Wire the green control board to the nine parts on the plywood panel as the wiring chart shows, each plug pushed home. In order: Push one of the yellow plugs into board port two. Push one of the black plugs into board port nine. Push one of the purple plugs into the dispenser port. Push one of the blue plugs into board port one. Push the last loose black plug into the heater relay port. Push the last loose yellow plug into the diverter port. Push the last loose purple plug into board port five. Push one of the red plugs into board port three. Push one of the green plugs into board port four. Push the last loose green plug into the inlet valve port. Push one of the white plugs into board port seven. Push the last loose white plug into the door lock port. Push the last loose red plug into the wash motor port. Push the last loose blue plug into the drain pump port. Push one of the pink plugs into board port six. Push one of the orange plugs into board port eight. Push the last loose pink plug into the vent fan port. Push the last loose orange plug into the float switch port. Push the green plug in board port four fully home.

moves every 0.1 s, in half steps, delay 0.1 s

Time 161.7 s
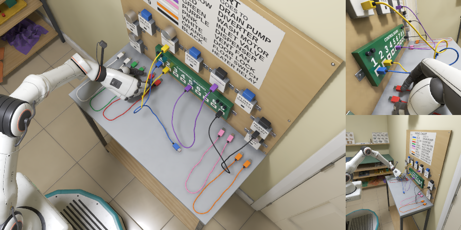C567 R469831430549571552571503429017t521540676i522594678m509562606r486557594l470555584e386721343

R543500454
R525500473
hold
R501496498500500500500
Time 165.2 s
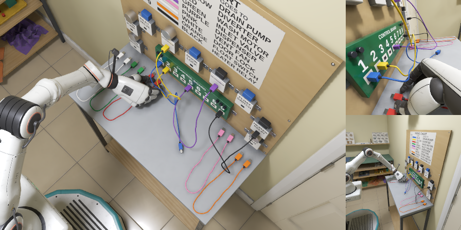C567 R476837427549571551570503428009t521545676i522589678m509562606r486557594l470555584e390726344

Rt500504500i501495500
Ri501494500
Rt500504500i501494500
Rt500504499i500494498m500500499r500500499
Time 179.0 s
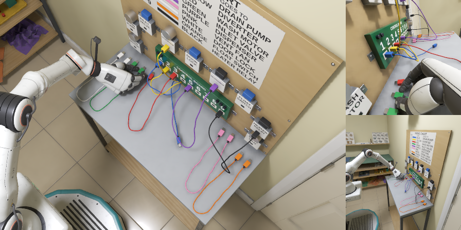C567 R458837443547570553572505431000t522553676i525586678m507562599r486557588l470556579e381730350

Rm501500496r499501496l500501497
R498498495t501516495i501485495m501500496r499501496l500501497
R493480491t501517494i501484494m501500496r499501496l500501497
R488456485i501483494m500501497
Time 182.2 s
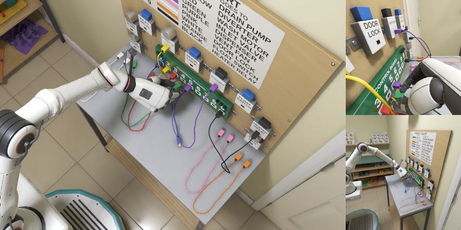C567 R496811411549571550571501430002t520552676i522587677m509564589r486561579l469559572e394710327

R497476501
R496484505
R495494509
R495500509
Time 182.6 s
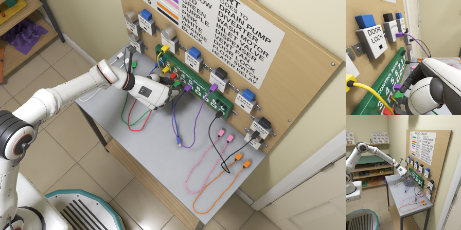C567 R496807412549571550571501430002t520552676i522587677m509564589r486561579l469559572e393709326

R498510506
R500516500
R501516496
R502510494
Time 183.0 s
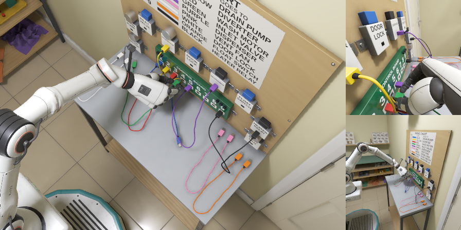C567 R495809413549571550571501430002t520552676i522587677m509564589r486561579l469559572e393710327

R505504493
R506498489
hold
hold
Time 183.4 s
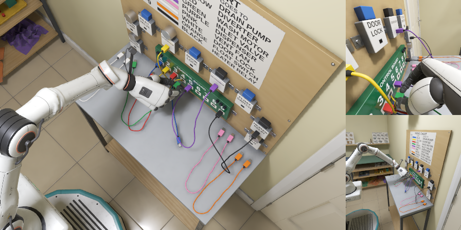C567 R496811412549571550571501430002t520552676i522587677m509564589r486561579l469559572e394711327

hold
R498488495503500497500
R499480491506500496500
R506480496505506498500
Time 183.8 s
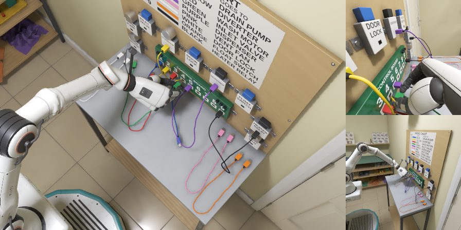C567 R497810412549570551571501430002t520552676i522587677m509564589r486561579l469559572e394710327

R513490500503510499500
R510504502500508500500t502509497i501492498
R503512499t502508498i501493499
R499514497
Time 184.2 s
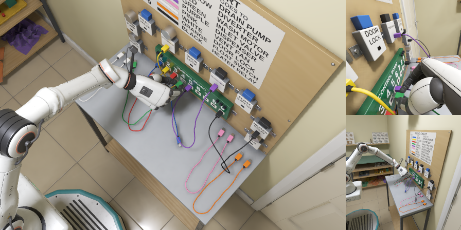C567 R499808412553569550568502426001t520553676i522587678m509564589r486561579l469559572e394711328

R499512497i501492498
R501508498t501507498
hold
hold
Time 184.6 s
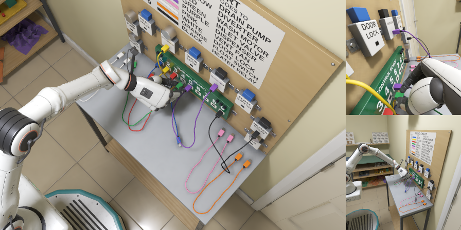C567 R499811412553569550568501426001t521553676i523588678m509564589r486561579l469559572e395712329

hold
R494496500497494497500
R490494503493488495500
R492496504495492496500t502509497i501491497
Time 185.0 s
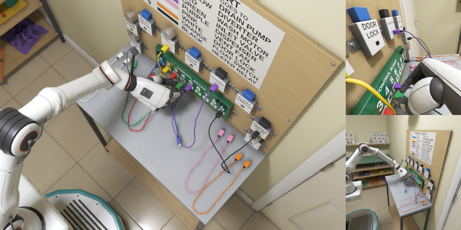C567 R498811412552569550570499429001t521553676i522588678m509564589r486561579l469559572e394711328

Rt501508498i500492498
hold
Ri501492498
Rt501509497i501490497
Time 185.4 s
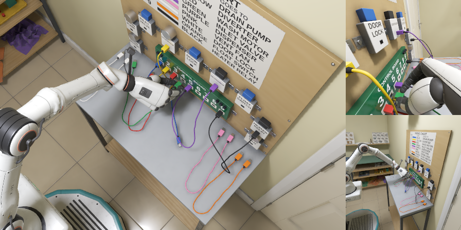C567 R497811413552569550571497430001t521553676i522588678m509564589r486561579l469559572e394712328

R499496497495500496500t502510497i502489497
R498496499492500493500
R502498505
R508500507499500497500t501510497
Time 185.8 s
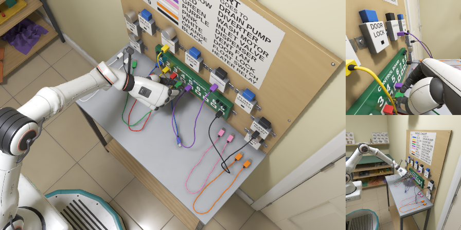C567 R497810413554569548571493430001t521553676i522588678m509564589r486561579l469559572e394712329

hold
hold
R501496498t502511497i501488497
Rt502510497i501489497
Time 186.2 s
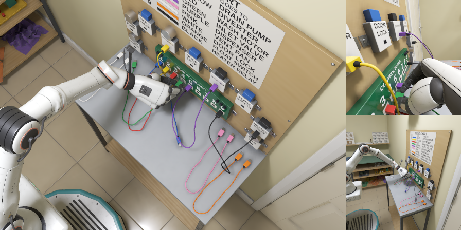C567 R498811414555569548571492430001t520553676i522588678m509564589r486561579l469559572e395713330

hold
R505498504
R509498510502502501500
R510500508t502513496i502487496
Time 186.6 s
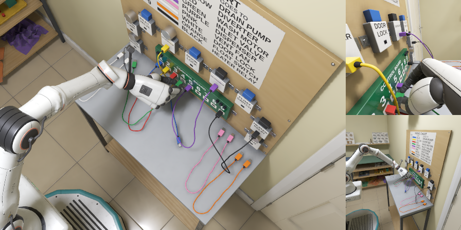C567 R498810414555569548571492430001t520553676i522588678m509564589r486561579l469559572e395714331

R505500504501502503500t503515495i503484495
R503500503502502501500t504517494i503482494
R503500503504502501500t504519493i503480493
R504502506505506504500t504521492i503478492
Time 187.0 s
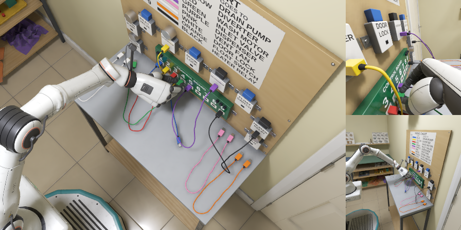C567 R499810415555569547570494429000t519554676i522587678m509564589r486561579l469559572e395715332

R507500509505508504500t504522492i504477492
R508502512505510504500
R508502514505510504500
R507504515505506504500
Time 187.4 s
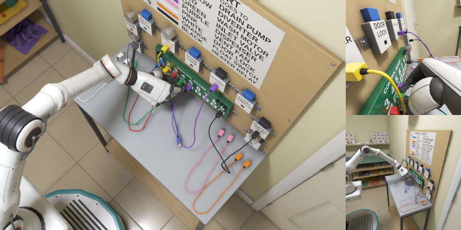C567 R500810416556569546565498424000t517555675i522588678m509564589r486561579l469559572e396717334

R506504513504504501500
hold
R505502510
hold
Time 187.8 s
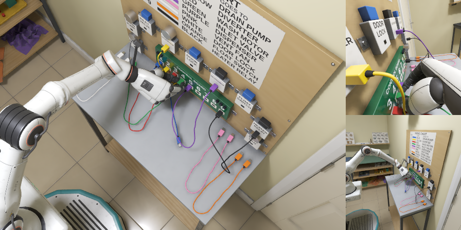C567 R500810417557569545562500422000t517556675i522588678m509564589r486561579l469559572e396718334

hold
R502500501t506518494i503478493m500500501r500500501l500500501
R498498493500500500500t506505498i502488496m500497505r500499502l501499502
R498498493t505491501i500500499m500500508r500497508l501497507
R498496495t504486501i500504500m499499510r500497512l501497510
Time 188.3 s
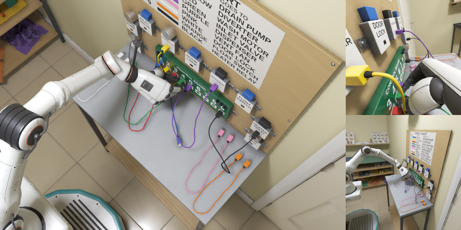C567 R500810416557569545562500422000t518555675i522588678m509563590r486561580l468559573e396717334

R497492497t504486501i499505500r500498510
R495490496t501486502i499505501m500500503r500499506l501499506
R487486489t500488501i499501500m500500503r500500503l501500502
R477480476500498500500t499488502m500500503l501500502
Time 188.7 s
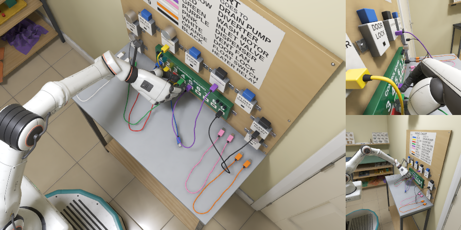C567 R500810416557569545562500422009t523546675i522591678m509562600r486557592l469556583e396717333

R468476460501492503500t498490501r500500501
R463474446500484504500t498497501m500500503
R448470444500478506500t499504500m500500503
R429470455500474506500t500506499
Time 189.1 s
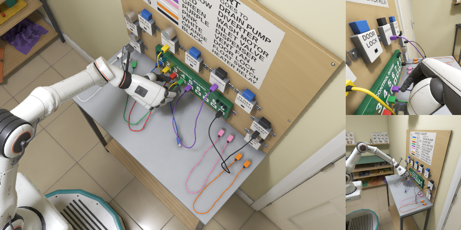C567 R494805408553569549567501426022t522534677i521593678m509561603r486557594l470556585e391707324

R416474486500472504500t500506499
R412484518499474504500
R411494537499474502500
R416500543499472502500
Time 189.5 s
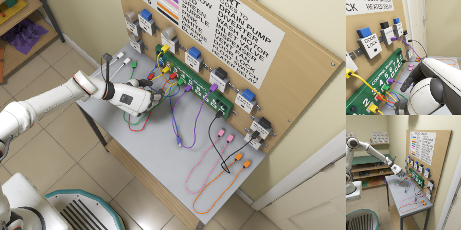C567 R476800406540571558581503441015t521540676i521593678m509561605r486557594l470556585e381697311

R429512546499472502500
R443524551502472501500
R456538556502472501500
R466544556501472503500
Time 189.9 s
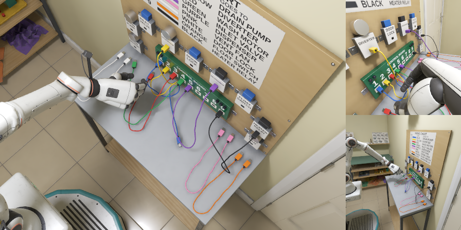C567 R459802416528571565591503458015t521541676i521593678m509561605r486557594l470556585e378696310

R473548556499474502500i501499500m499501501
R477550556500476500500
R486552555502480501500
R496554552502486501500
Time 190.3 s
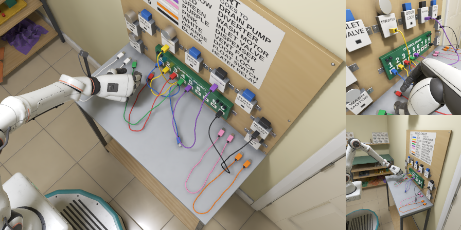C567 R452813429514571568597503476015t521541676i522592678m509562605r486557594l470556585e380701319

R503554548502490501500
R507554545503492499500
R509548538503496499500
R508538531502498501500
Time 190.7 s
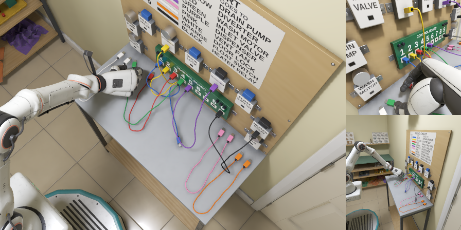C567 R452827442508571570599503486015t521541676i522592678m508562606r486557594l470556585e386711332

R506518517
Rm499500500
hold
R501498498
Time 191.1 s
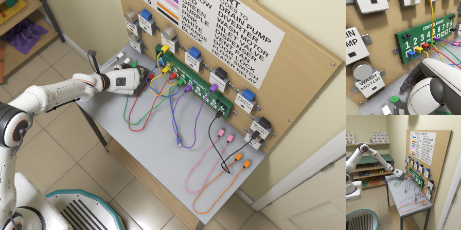C567 R452831445507571570599504486015t521541676i523592678m508562606r486557594l470556585e387713334

R500500500
R502504511m499500500
R504510518503502499500i501500500
R503516514m499500500
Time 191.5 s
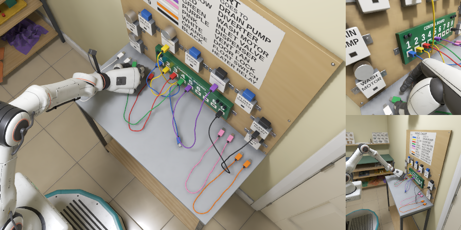C567 R453832447507571570599504486014t521541676i523592678m507562606r486557594l470556585e387714335

R502516507m498500500
R500514500i501500500
R499514497
Ri501501500
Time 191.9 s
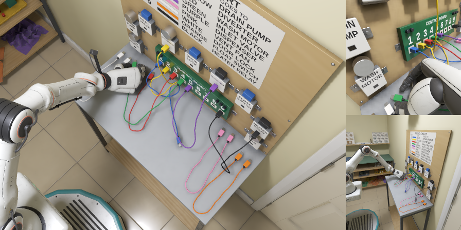C567 R453836449508570571599504485014t521541676i525591678m506562606r486557594l470556585e388718338

R501502496i501501500m499500500
R501498496
Ri501501500m499500500
Rt500502500i499501500
R498500499t500504500i499499500
R497502501m499500500
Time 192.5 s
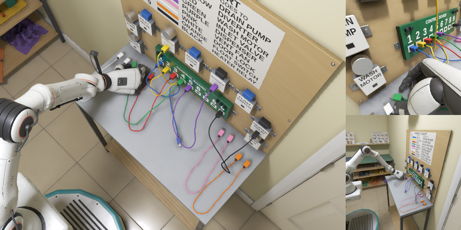C567 R453837449508570571599503485014t521542676i527592678m505562606r486557594l470556585e388719339

Rt500503500i500499500
Rt499503500i500499500
R501500498i501499500m499500500
Rt499503500m498500500
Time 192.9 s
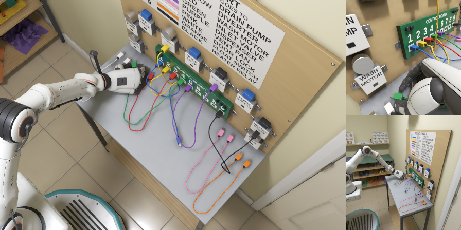C567 R453837449508570571599504485009t522546676i527591678m504562606r486557594l470556585e388719339

Rt499503500i501499500
R501500498t499504500m498500500
Rt499504500i501500500
Rt498504500i500505500m498500500
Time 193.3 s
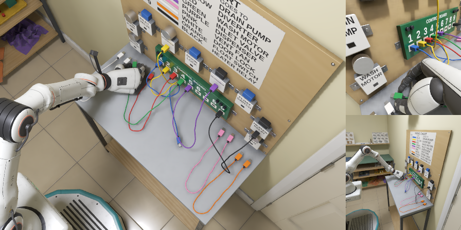C567 R453837449508570571599504485006t523549677i529589678m503562605r486557594l470556585e388719339

Rt498504500i500505500
Rt498505500i500506500
Rt498505500i499506500
Rt498506499i499506500
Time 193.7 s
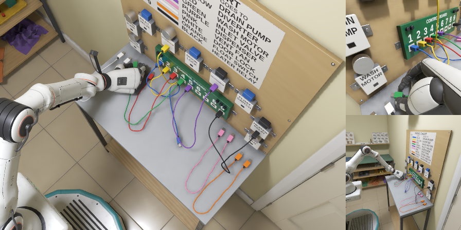C567 R453837449508570571599504485005t523553677i530596678m501562605r486557594l470556585e388719339

Rt498506499i499506500
Rt498505499i499506500
Rt498502500i499505500
Rt499502499i500499500m500500499r500500499l500500499
